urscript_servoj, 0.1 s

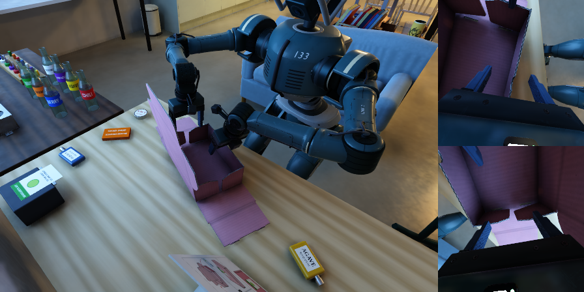R joints 85 30 -80 98 -95 99 -16, 462 -103 89, 2 -2 -100, 99 -12 2, 90. L joints 89 36 -95 110 -82 62 -26, 402 24 57, -5 -43 -90, -99 13 -1, 80. Torso joints 262. Base. Camera 824 527 671, -46 -57 -68, -79 61 2
servoj([1.4785, 0.5206, -1.3919, 1.7111, -1.6525, 1.7241, -0.2754]) # right
rq_move(47) # right
servoj([1.5508, 0.6276, -1.6545, 1.9167, -1.4290, 1.0797, -0.4625]) # left
rq_move(70) # left
set_torso([0.262])
set_base([0.000, 0.000, 0.0000])

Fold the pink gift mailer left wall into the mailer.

servoj([1.4613, 0.5178, -1.4016, 1.6894, -1.6522, 1.7144, -0.2919]) # right
rq_move(46) # right
servoj([1.5801, 0.6367, -1.6363, 1.9111, -1.3923, 1.1257, -0.4817]) # left
set_base([0.000, 0.000, 0.0003])
